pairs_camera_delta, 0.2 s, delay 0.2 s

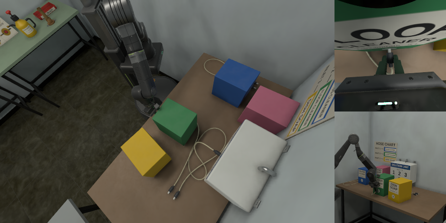R -40 24 989, 47 57 68, -58 78 -25, 16. Base. Camera 946, -17 -41 -90

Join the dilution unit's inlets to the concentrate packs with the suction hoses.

position x=+15 y=+9 z=-8 rotation rx=-0.2 ry=+0.2 rz=-0.1 grip=-16 | base forward=+0 left=+0 turn_left=+0.0
